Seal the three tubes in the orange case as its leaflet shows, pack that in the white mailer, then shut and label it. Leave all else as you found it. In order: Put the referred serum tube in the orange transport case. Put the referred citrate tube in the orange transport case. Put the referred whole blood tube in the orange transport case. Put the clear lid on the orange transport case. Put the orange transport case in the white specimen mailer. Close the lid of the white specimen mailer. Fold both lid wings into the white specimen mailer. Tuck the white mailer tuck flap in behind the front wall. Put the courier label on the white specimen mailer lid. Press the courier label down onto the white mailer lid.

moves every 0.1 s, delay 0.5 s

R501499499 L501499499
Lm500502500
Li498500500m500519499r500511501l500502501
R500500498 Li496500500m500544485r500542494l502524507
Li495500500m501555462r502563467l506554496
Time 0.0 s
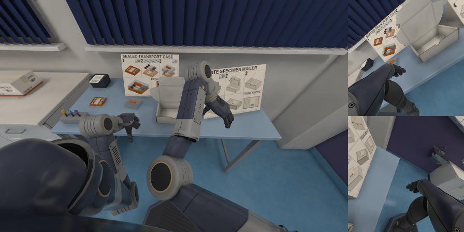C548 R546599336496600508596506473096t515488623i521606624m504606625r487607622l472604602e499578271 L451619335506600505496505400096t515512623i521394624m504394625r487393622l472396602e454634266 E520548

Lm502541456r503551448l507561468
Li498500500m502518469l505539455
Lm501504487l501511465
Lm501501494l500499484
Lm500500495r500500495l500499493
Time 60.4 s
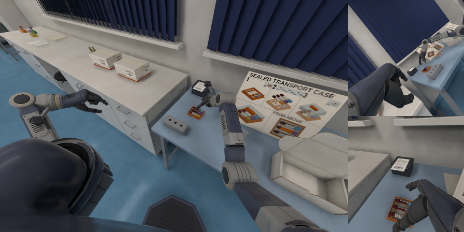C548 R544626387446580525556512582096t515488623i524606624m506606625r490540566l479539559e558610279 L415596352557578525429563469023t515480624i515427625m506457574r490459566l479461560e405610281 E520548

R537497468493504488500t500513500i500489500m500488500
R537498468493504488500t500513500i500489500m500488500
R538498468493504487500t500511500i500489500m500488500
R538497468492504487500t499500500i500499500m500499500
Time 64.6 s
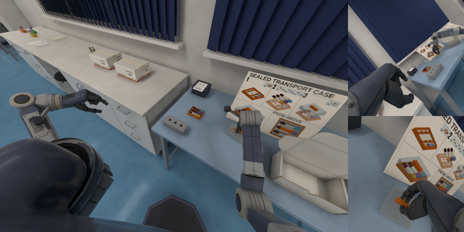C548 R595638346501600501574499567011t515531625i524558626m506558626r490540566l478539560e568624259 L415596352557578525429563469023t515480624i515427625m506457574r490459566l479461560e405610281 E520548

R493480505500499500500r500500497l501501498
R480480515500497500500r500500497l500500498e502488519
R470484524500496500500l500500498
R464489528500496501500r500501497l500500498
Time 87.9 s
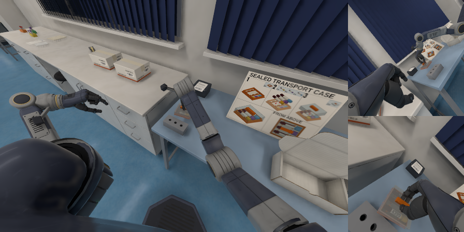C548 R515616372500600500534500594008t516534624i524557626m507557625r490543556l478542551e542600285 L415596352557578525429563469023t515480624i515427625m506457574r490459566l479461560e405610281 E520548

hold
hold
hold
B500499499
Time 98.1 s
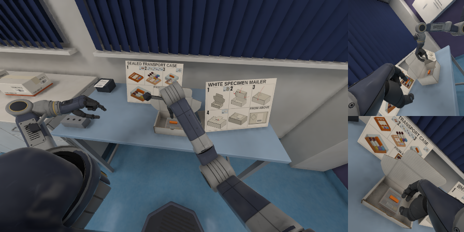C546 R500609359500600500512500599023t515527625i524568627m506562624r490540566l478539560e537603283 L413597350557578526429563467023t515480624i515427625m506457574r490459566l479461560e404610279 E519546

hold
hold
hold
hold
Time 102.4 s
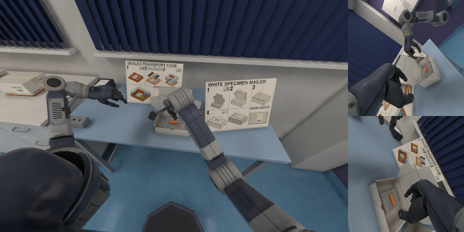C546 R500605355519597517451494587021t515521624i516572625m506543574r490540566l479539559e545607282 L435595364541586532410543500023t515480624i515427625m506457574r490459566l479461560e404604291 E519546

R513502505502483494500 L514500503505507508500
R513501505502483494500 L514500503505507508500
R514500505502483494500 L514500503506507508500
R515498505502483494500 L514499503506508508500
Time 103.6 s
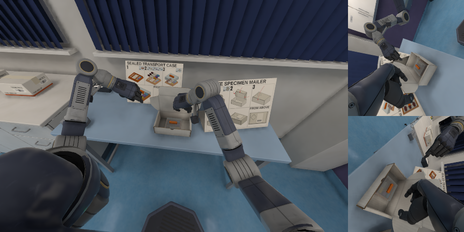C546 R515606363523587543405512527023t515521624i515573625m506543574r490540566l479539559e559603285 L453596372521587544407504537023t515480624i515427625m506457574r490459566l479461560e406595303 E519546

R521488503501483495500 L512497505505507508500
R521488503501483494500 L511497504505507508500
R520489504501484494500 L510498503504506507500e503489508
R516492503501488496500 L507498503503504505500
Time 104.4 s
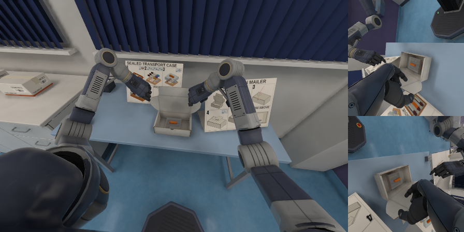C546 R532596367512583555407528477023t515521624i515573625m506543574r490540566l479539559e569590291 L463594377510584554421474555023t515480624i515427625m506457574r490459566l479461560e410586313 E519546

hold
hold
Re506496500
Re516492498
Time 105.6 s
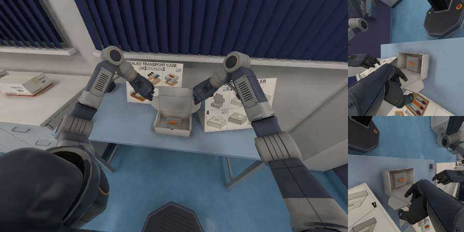C546 R537594369509582556413534464023t515521624i515573625m506543574r490540566l479539559e578580292 L465594379508582557426467558023t515480624i515427625m506457574r490459566l479461560e411584315 E519546

hold
hold
hold
R496505506 L507505505
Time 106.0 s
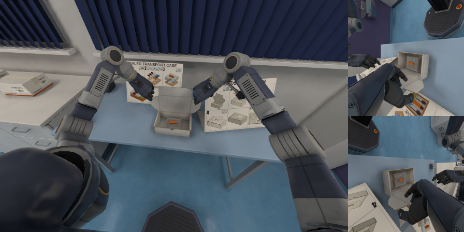C546 R537594369509582556413534464023t515521624i515573625m506543574r490540566l479539559e586572291 L465594379508582557426467558023t515480624i515427625m506457574r490459566l479461560e411584315 E519546

R492511515501500501500 L514511511
R488518522 L520518516
R487523524501499500500 L522522518
R491524516 L515524513
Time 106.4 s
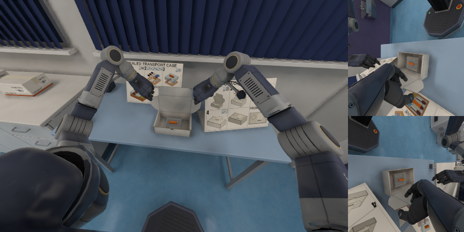C546 R537594369508582556413533464023t515521624i515573625m506543574r490540566l479539559e589567290 L465594379508582557426467558023t515480624i515427625m506457574r490459566l479461560e411584315 E519546

R497522506501501501500 L506522506501499500500
R500515500501506504500e505510496 L502514500500494496500
R500507498501510508500 L502507497499489493500
R500502497501514510500 L502502498499486491500e496513490
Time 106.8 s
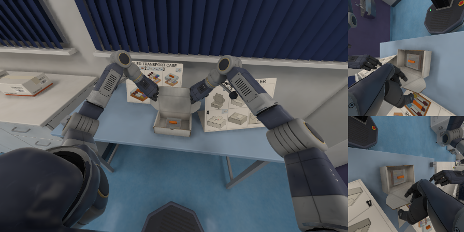C546 R533600377508582557412533464023t515521624i515573625m506543574r490540566l479539559e583568293 L472600385508582556426467558023t515480624i515427625m506457574r490459566l479461560e415584317 E519546

R500499498501515511500l500500501 L502499498499485489500t501498500
R500498498501515511500t502502501 L501498498499484489500t502497500
R500498497502516511500 L501497497499484489500t503497500
R499497496502516511500t503502501 L501497496499484489500t504497500
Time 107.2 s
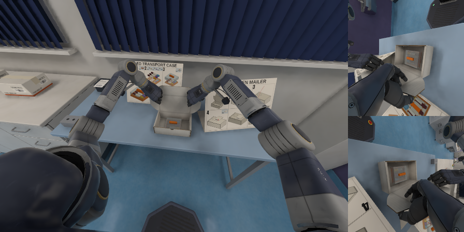C546 R531608380508582557410530469024t514519624i515573625m506543574r490540566l479539559e579571294 L474608388508582557421470554024t514481624i515427625m506457574r490459566l479461560e418589317 E519546

R499497495501516511500t504503500 L501497495498484489500t504497500
R499498495501516512500t505503500 L501497495498484489500t505497500
R499498495501516512500 L501497495499485489500
R498498495501516511500t505502500e509510490 L501498495499484489500t505498500l500501499
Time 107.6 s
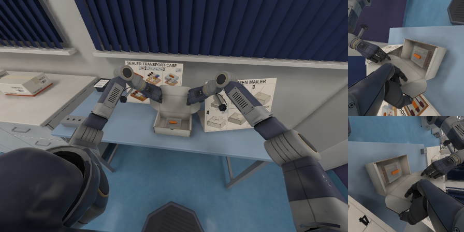C546 R530608380507582557402515491024t513519624i515573625m506543574r490540566l479539560e585577290 L475608387507582557408484535024t512481624i515427625m506457574r490459566l479461560e416595312 E519546

R497498495501515511500t505501500l501500500 L502498495498484489500
R497497496502515511500t505501499 L504497495498485489500t504499500
R497498497502516511500 L504497496499484489500e504514487
R496498497502516511500 L504497496499484489500t503500500l500499501
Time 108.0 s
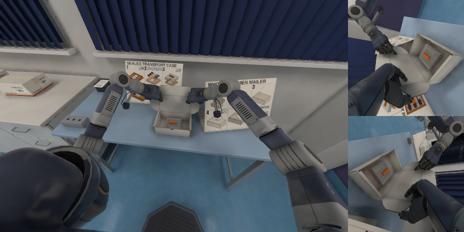C546 R530607379507582557401498515023t513521625i515573625m506543574r490540566l479539560e590583286 L475607386507582557401500512022t514479624i515427625m506457574r490459566l479461560e416603307 E519546

R496497496502516511500t503499500i499502500 L504497495499485489500i499499500
R495497496502516511500i499503500 L505497495499485489500
R494497497501515511500 L506497495499484489500t503501500i499498500
R491497497501515510500i499504500 L509497495499485490500i499497500
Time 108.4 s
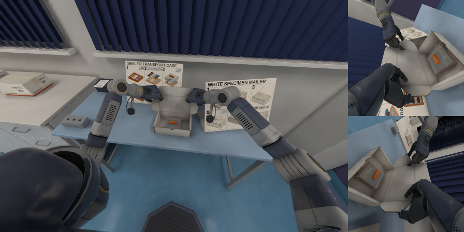C546 R528606377507582557409482537021t516522624i515572625m506543574r490540566l479539560e593588281 L476606384508582557402517489021t515478624i516427625m506457574r490459566l479462559e418610300 E519546

R489498497501514509500t502500500 L512498495499487491500t502500500
R489498497501509507500 L511498495500491494500
R492499498501504503500t501501501i499504501 L508498496500496497500i499496501
R501499498500499499500i500502500 L500499498500501501500
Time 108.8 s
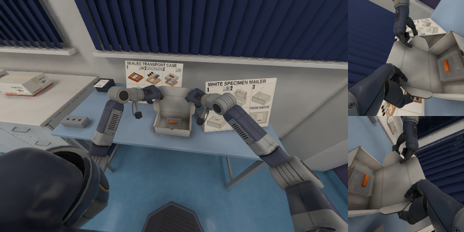C546 R526605376507582557424467556022t516520624i515571625m506543574r490540566l479539560e592595278 L477605383508582556411532466021t516479624i515429625m506457574r490459566l479461560e421616294 E519546

R509500497500495497500t500506499i501496499m500500499r500500499l500500499 L492500499501505504500t502498500
R517498496500493495500t500508499i501492499m500500497r500500497l500500497 L484499501501507505500
R522493495499492494500t499501499i500499500m500500501r500500501l499500500 L479495501501508505500
R521482494499494496500t500498500r500500501l500500501 L476485501t501499500
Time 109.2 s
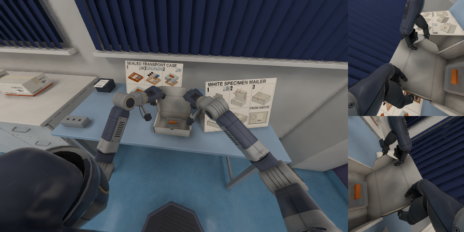C546 R523604376507582557439459567024t516519624i515573625m506543574r490540566l479539560e587601277 L481604381508582557423541452024t516481624i515427625m506457574r490459566l479461560e427622290 E519546

R516472493499497498500t500496501e516480502 L475477501501500500500t500499500i501501499
R504461491500496497500t500498500 L471477504504494496500t498500500i500502499
R491456490500495496500t500499500 L466483507506490491500i500502500
R483461494500500501500 L464487509507489489500e500507485
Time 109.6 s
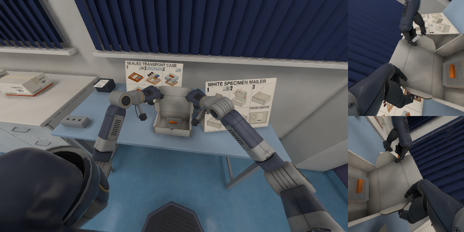C546 R527604375507582557431462562018t515524624i516569624m506543572r490540564l479539558e590600276 L476604382508582557417537458024t517480624i514425626m506457574r490459566l479461560e424620290 E519546

R481471500501507506500 L466489509507489490500
R484483504503512509500 L474491507506491492500
R488492505503514510500 L484494504504494495500t500501500
R491497506503514511500 L492497502502497498500
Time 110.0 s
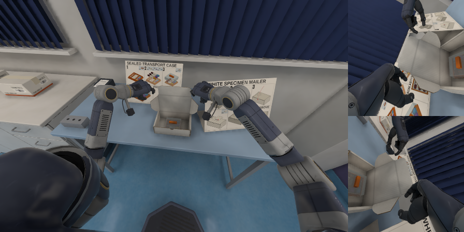C546 R531590372507581558425466557023t515520624i515573625m506543574r490540566l479539560e596592277 L464596384508579561420541457023t516479624i515426625m506457574r490459566l479461560e419617292 E519546

R491499506503514511500 L497498500501498499500
R490500506503515511500
R490501506503515510500
R490500506504514510500e480507505
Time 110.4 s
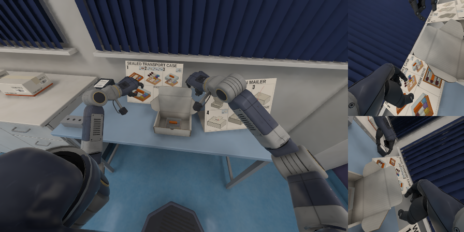C546 R524580373507581559436459564023t515520624i515573625m506543574r490540566l479539560e592586283 L451592388510572569433556451022t515479624i515426626m506457574r490459566l479461560e420620286 E519546

R491500506503514511500
R491500506503514511500
R491501506503515510500
R491500506503515510500
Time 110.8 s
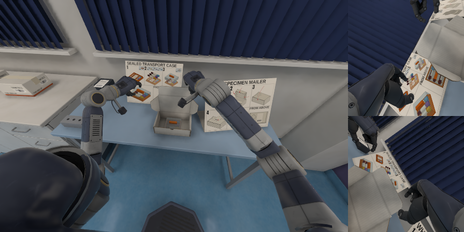C546 R520580376506580560459447574023t515520624i515573625m506543574r490540566l479539560e584591286 L450591389509571570435558450023t515480624i515426626m506457574r490459566l479461560e421621285 E519546

R491500506503514510500
R493500504503510508500
R496499502502507505500
R499499500501504503500
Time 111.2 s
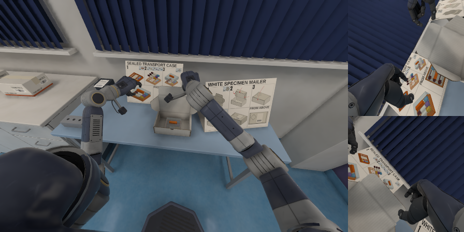C546 R515580380507578562485439578023t515520624i515573625m506543574r490540566l479539560e574594288 L450591389509571570435558450023t515480624i515426626m506457574r490459566l479461560e421621285 E519546

R500499499
hold
R501499499500500500500
hold
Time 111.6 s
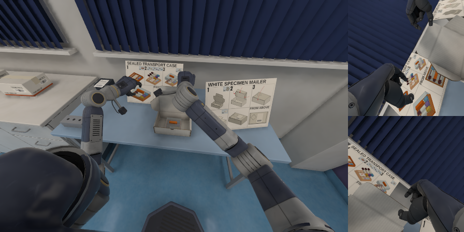C546 R512580382508577564507436576023t515520624i515573625m506543574r490540566l479539560e565595289 L450591389509571570435558450023t515480624i515426626m506457574r490459566l479461560e421621285 E519546

hold
R500506499t500504500i500497500
R500513499t500505500
R500520500i500497500
R500523500501500499500t500504500i500496500
R501520500505500499500e506511492
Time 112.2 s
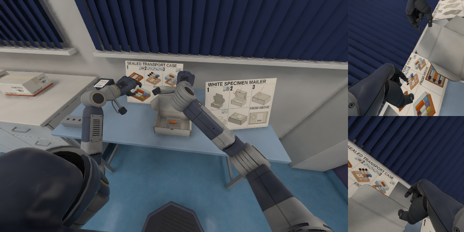C546 R512580383508576564510436576023t515520624i515573625m506543574r490540566l479539560e563595290 L450591389509571570435558450023t515480624i515426626m506457574r490459566l479461560e421621285 E519546

R501515500511499499500i500498500
R501509497515499498500t501510498i501491498m500500498r500500498l500500498
R500505494517500498500t500502500i500498500m500501500r500501500l501500500
R500504491518500498500t501507498i501492498m500500498r500500499l500500499
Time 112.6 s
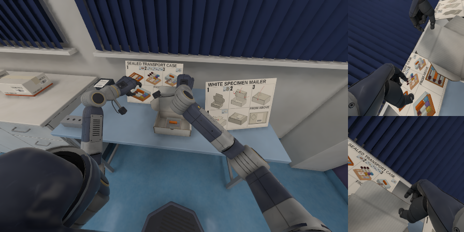C546 R511586383508577564510436576017t515524624i515570625m506543574r490540566l479539560e563597288 L450591389509571570435558450023t515480624i515426626m506457574r490459566l479461560e421621285 E519546

R499505489518500498500t500505499m500500497r500500497l500500497
R499505487518500498500l501500497
R499506487518500498500t500504499i500495499m500500497r500500497
R499508487516500498500i500496500m500500497r500500497l501501498
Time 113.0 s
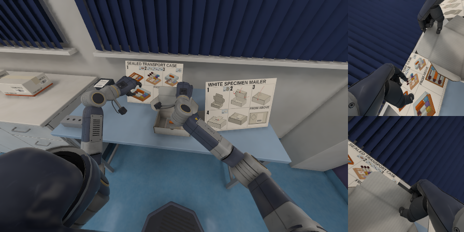C546 R511592384509566574508425566012t515528624i515567625m506543574r490540566l479539559e566604284 L450591389509571570435558450023t515480624i515426626m506457574r490459566l479461560e421621285 E519546

R499509487513500498500t500503500i500496500m500500497l500500498
R499511488508500499500t501501500i501495500m500500497r500501497l500500498
R500513489t501499500i501495499m500500497l500501499
R500515490t500498500i500495499m500500499r499502499
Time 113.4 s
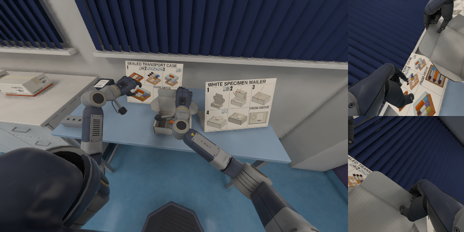C546 R511593380511544589505410544008t515531624i516564624m506543571r490540563l479539556e567611278 L450591389509571570435558450023t515480624i515426626m506457574r490459566l479461560e421621286 E519546

R500517492i500496499m500500501r499501501l500500501
R500519494t499495501i500496500m500500505r500499505l500499504e501503496
R500520496i501493500m500500505r500499504l500499503
R501515499t500497501i501490500m499500505
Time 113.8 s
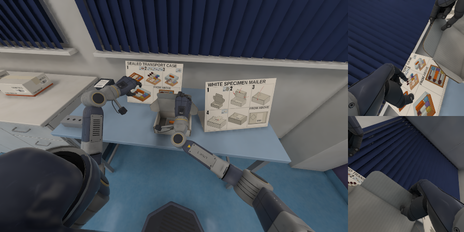C546 R510594375512526596503403526009t515532623i515568625m507544568r490540560l479539554e568614274 L450591389509571570435558450023t515480624i515426626m506457574r490459566l479461560e421621286 E519546

Ri501488499m499500505r500500502l500500502
Ri501486498m499500505r500500502 L500498498
R501499498500500500500i502484498m500500505r500500502 L501499498
Ri502483497r500500502l501500501
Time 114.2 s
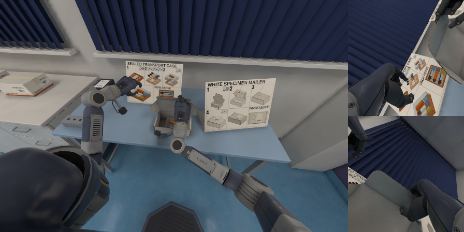C546 R509598371512525596503403525014t515530624i514574626m507544569r490541560l479540555e569617272 L450591389509571570435558450023t515480624i515426626m506457574r490459566l479461560e421621287 E519546

R501501500i502483497
Ri502484496
Ri502483496
Ri503483496m500501501
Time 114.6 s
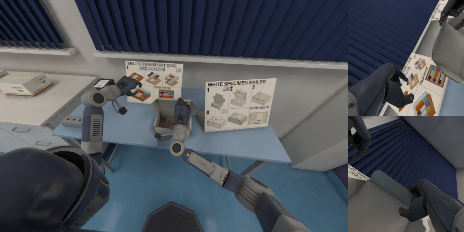C546 R509601370512525596503403525017t515527625i514575627m506543575r490540564l478539558e569617271 L450591389509571570435558450023t515480624i515426626m506457574r490459566l479461560e421621286 E519546

R501510501i503483496
R502519502497501500500i503482495
R502524503i503481495m500501501
R503524505i503477494m500501501
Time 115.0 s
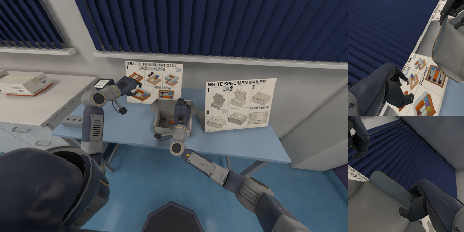C546 R509600369511524596503403524015t515527625i514571626m506543577r490540566l479539559e569617271 L450591389509571570435558450023t515480624i515426626m506457574r490459566l479461560e421621286 E519546

R502512503i502480495m500501500
R501498497i502484495m500500498
R500484491i501491497
R500475487i500497499 L500498498
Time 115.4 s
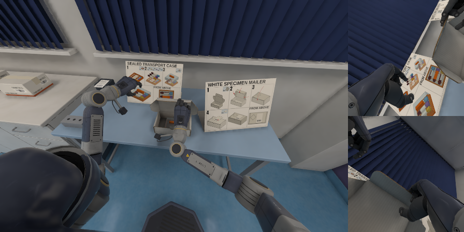C546 R509602369512524596503403524017t515527625i515574626m506543576r490540566l479539559e569617271 L450591389509571570435558450023t515480624i515426626m506457574r490459566l479461560e421621286 E519546

R500475481i500501501
R498481474i499505502
R498488475i499506502
R499493480i499510503
